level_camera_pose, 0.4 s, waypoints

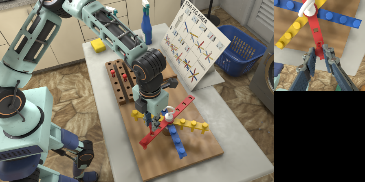R 2 651 400, 0 100 0, 70 0 -72, 19. Base. Camera 843, -6 76 65, 100 8 0
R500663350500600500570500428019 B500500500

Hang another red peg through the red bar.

R500671350500600500570500428000
